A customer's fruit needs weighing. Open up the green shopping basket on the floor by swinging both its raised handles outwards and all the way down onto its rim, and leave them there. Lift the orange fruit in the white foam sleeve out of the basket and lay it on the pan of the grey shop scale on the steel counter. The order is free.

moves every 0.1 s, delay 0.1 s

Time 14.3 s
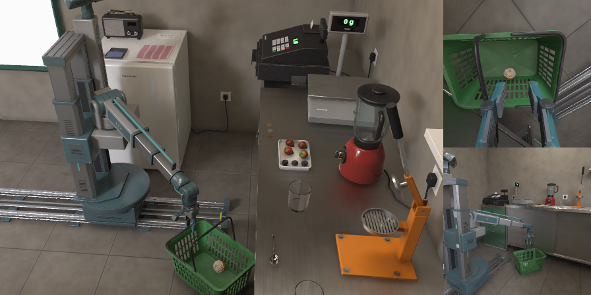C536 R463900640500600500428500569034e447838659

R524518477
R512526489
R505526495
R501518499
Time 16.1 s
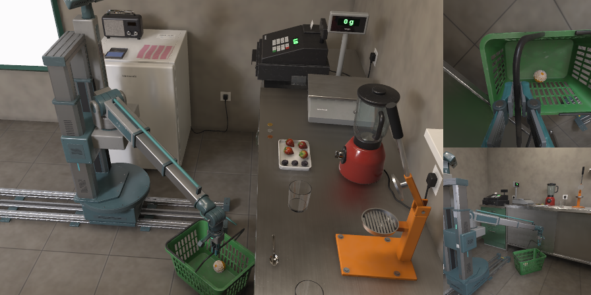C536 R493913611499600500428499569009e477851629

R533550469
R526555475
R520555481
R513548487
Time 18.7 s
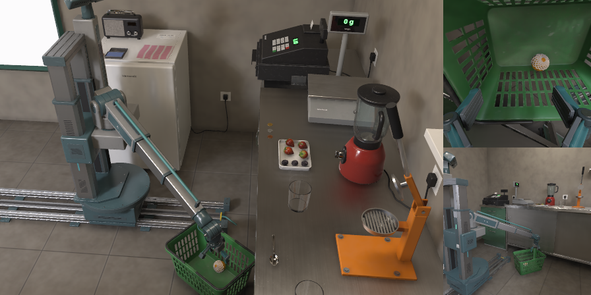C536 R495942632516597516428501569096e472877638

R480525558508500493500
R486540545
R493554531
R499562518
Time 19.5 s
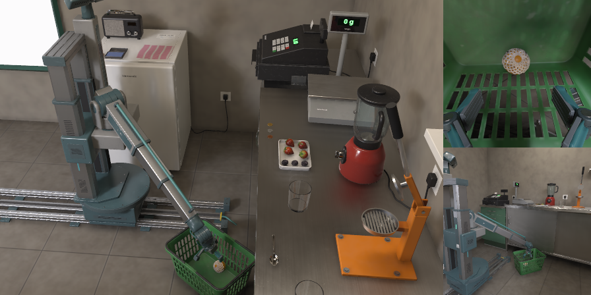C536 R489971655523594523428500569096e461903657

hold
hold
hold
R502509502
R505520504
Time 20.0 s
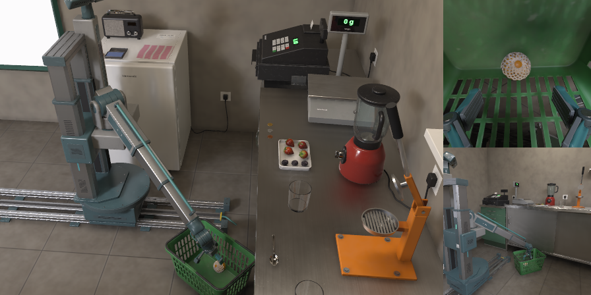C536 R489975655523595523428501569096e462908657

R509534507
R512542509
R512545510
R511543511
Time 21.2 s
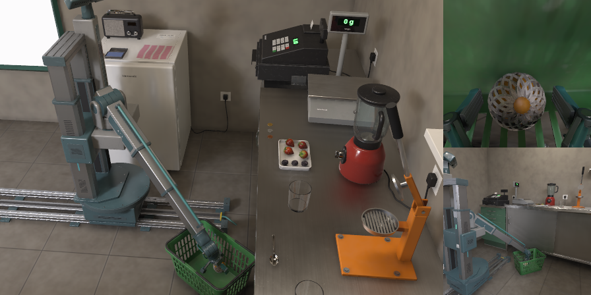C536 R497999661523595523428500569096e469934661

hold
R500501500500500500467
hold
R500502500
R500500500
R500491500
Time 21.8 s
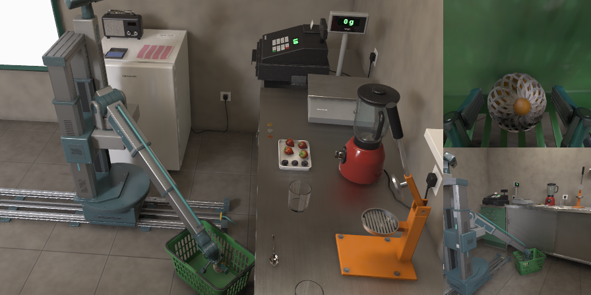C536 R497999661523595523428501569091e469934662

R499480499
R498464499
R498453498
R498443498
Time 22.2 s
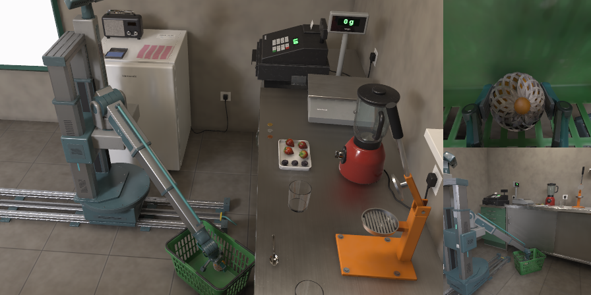C536 R496998661523595523428501569066e469929662

R498440497
R498439497
R497439497
R497439497
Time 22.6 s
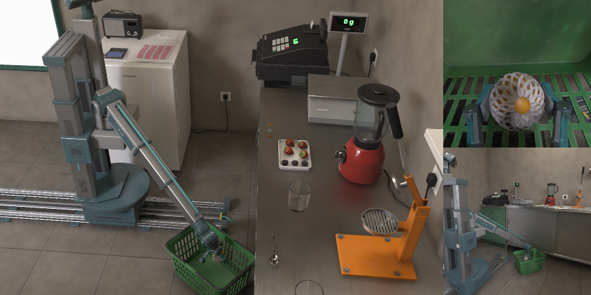C536 R496978660523595523428501569065e467911661

R498440497
R498446498
R499454498
R499471499
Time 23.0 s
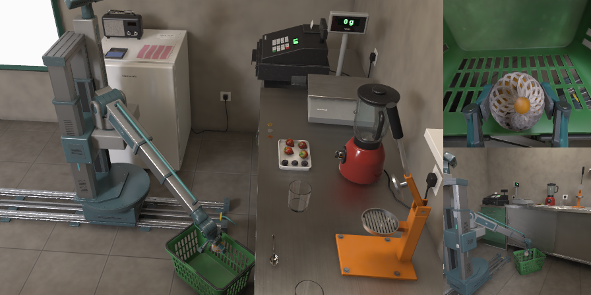C536 R495958659523595523428501569065e466892661

R499485499
hold
hold
hold
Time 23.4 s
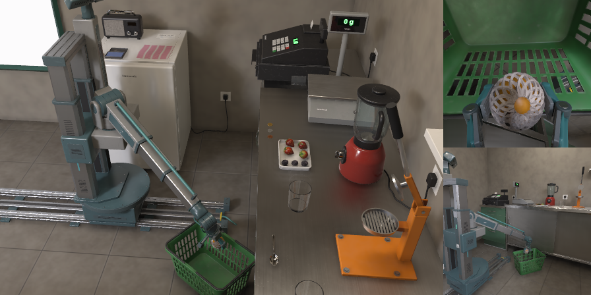C536 R494951659523595523428500569065e465886661

R501488501
R501474502
R502454505501501500500
R503442508501502500500
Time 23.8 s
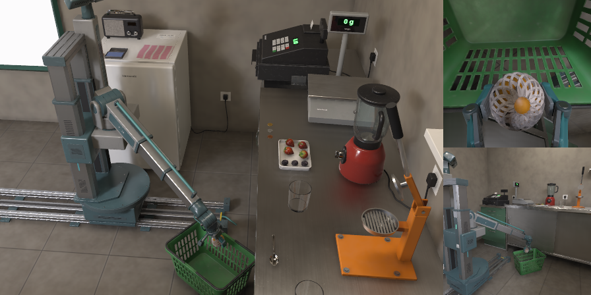C536 R495945659523595523428501569065e465883662

R505435513500504500500
R506433518500506500500
R508434522500508500500
R509434525500509500500
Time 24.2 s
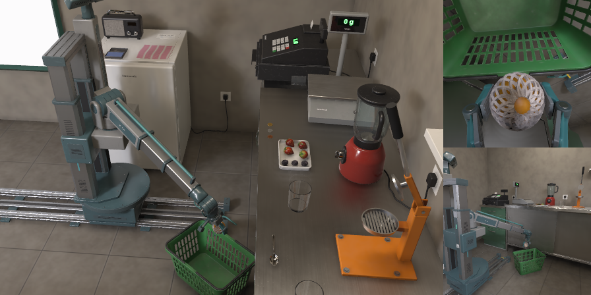C536 R496924664524594522432500573065e465864666

R510435526500509500500
R510435527500509500500
R510435526501509500500
R510435526501509500500
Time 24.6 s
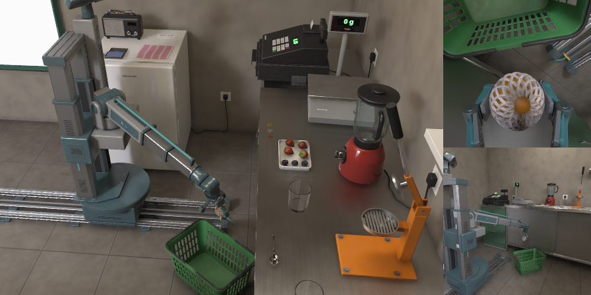C536 R500901673526595519440500580065e466844676

R510435526500508500500
R510435526500508500500
R510435527500508500500
R511435526501509499500
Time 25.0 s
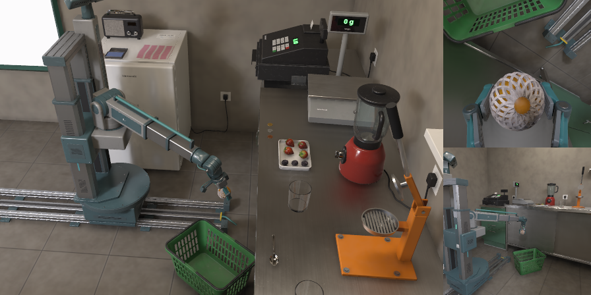C536 R503879681528595517448500585065e467825686

R511435527500509499500
R510435526500509500500
R510435527500508500500
R510435526501508500500
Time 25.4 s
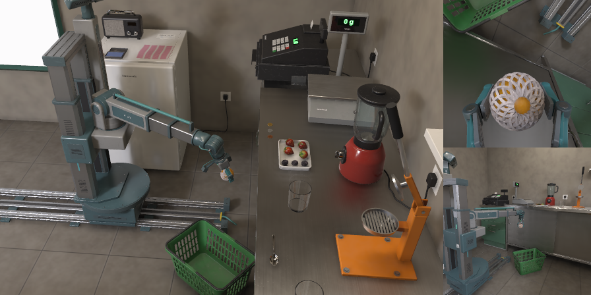C536 R507857691529595513458500591065e469805695

R510435526501508500500
R510435526500509500500
R510435526500509500500
R510435527500509499500
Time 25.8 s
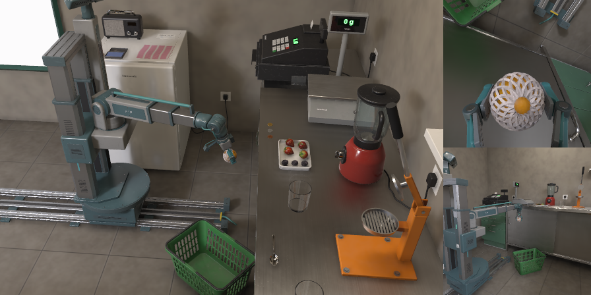C536 R510834699530595511467500594065e471786704

R510435526501508500500
R510435526501508500500
R511435526501508500500
R510435527500509500500
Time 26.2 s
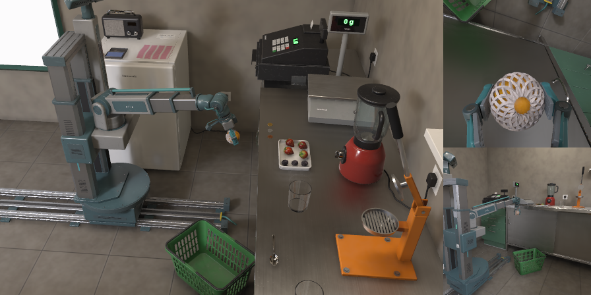C536 R514812708531595508477500597065e474767713

R510435527500509500500
R510435527500509500500
R511436526500508500500
R510436526500508500500
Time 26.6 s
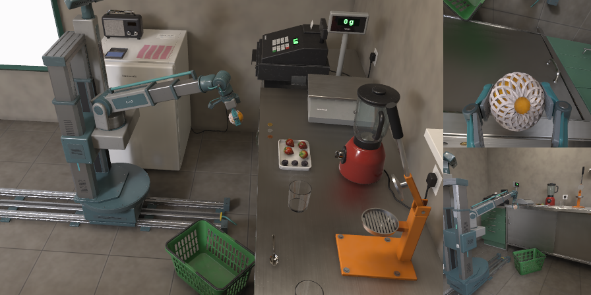C536 R517790718532595504487500599065e477748723

R510435526501508500500
R510435526501509499500
R510435526500509500500
R510435527500508500500
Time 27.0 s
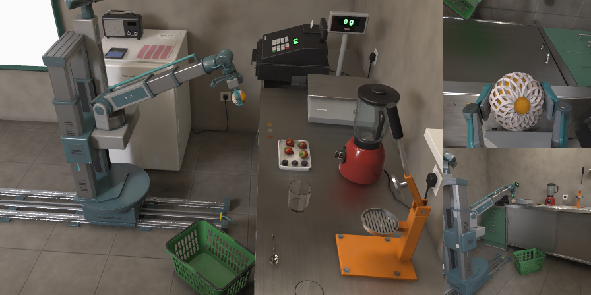C536 R520768726533595501497499600065e481728731

R510437526500508500500
R509441524501507500500
R507452519500506500500
R506464514500505500500
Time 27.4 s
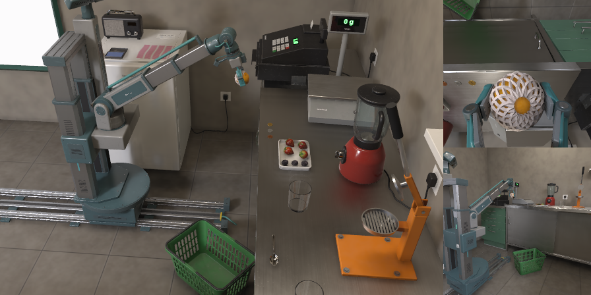C536 R524746735532595498507499600065e485709740

R503480508
hold
R500498501
hold
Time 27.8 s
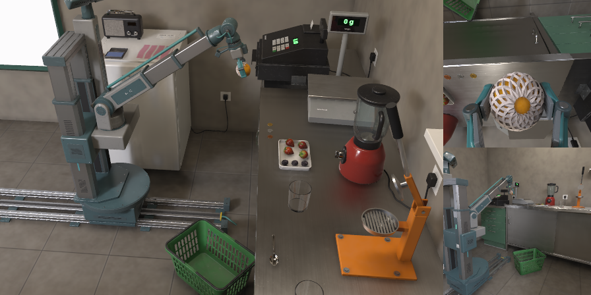C536 R525739738532595497510500599065e487700744

hold
B502500500
B508500500
B518500500
B529500500
B538500500
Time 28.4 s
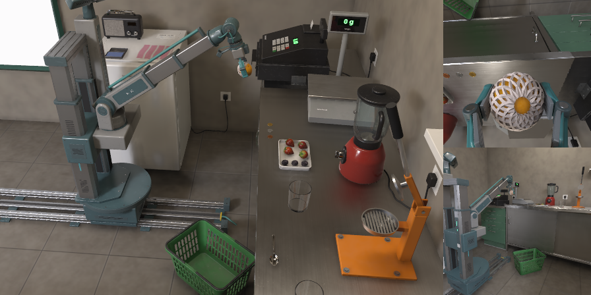C536 R528739738532595497510500599065e490700744

B546500500
B553501500
B559501500
B565500500
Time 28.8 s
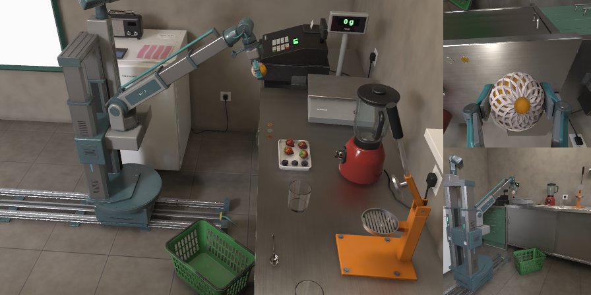C536 R546739736532595497510500599065e508700742

B568500500
B571501500
B572501500
B572500499
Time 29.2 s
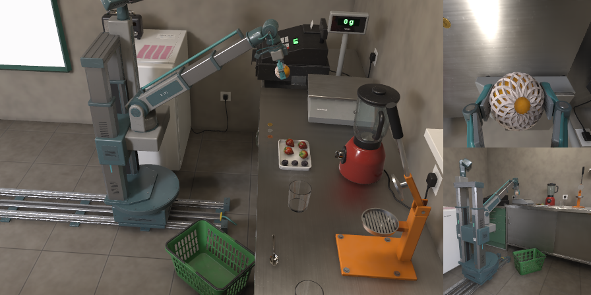C536 R574739734532595497510500599065e536700740

B569500499
B566500500
B562500500
B557501500
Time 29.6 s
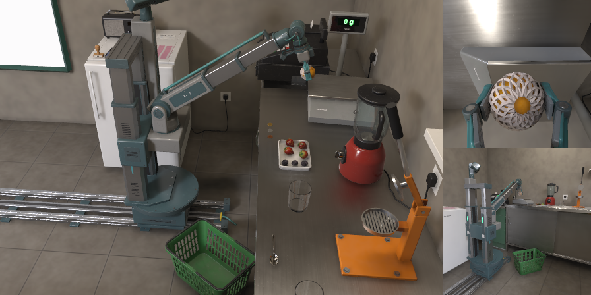C536 R603739731532595497510500599065e565700737

B550501500
B542500500
B533500500
B524500500
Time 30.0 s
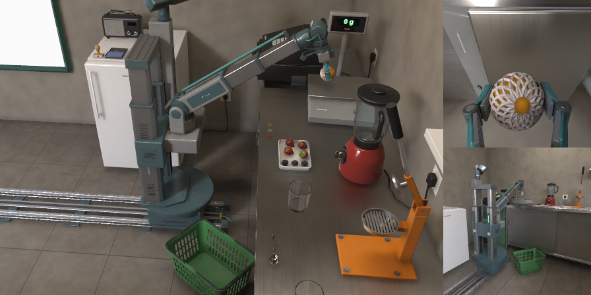C536 R625740729532595497510500599065e587700735

B514500500
hold
hold
hold
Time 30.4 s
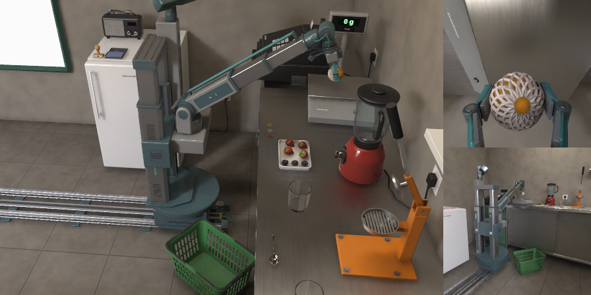C536 R632740728532595497510500599065e594700734

hold
hold
R510499505
R520500511
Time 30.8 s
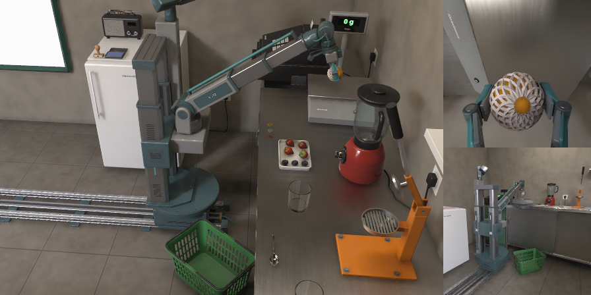C536 R632739728532595497510500599065e593700734

R531502516
R534506518
R528511514
R519517511
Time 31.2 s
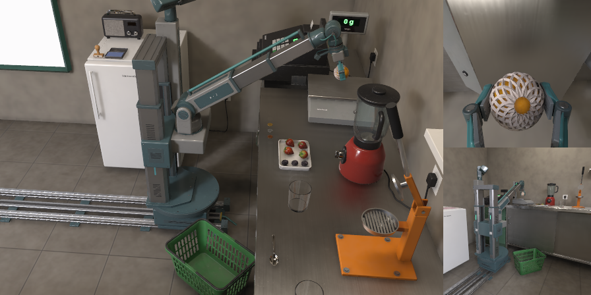C536 R641740733532595497510500599065e601700738

R509520505
R504519502
R501513501
hold
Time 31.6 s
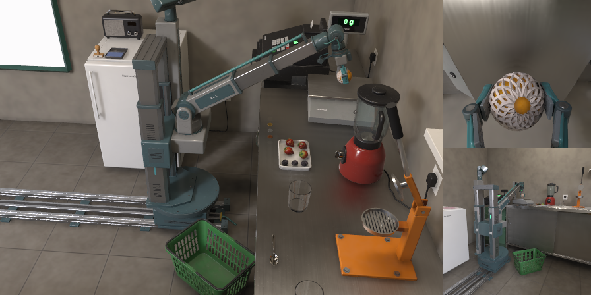C536 R645747735532595497510500599065e606706741

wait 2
R500500500
R500502500
R500504500
R500506500
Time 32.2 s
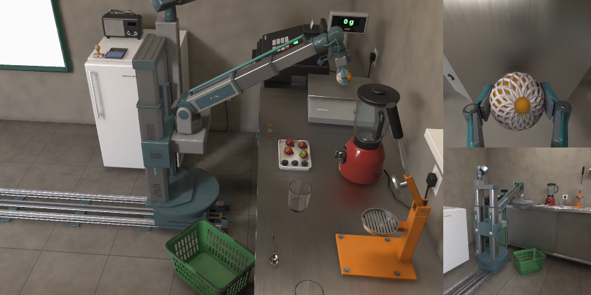C536 R645748735532595497510500599065e606708741

R500507500
R500507500
R500507500
R500507500
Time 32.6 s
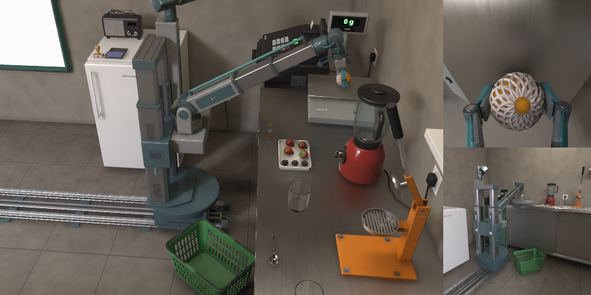C536 R645751735532595497510500599065e606710741

R500507500
R500507500
R500507500
R500500500
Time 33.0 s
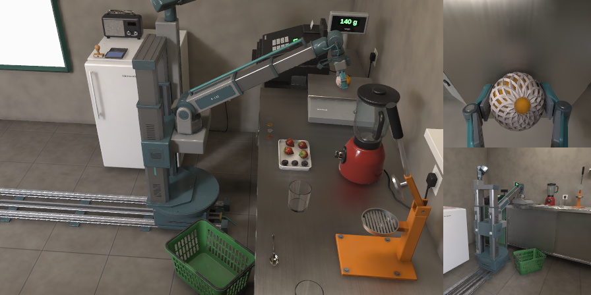C536 R645753735533595497510500599065e606712741

hold
hold
R499499500
hold
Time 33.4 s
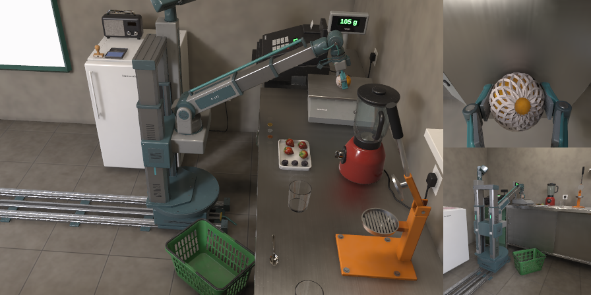C536 R645753735532595497510500599065e606712741

hold
R499499500500500500531
hold
R499498500
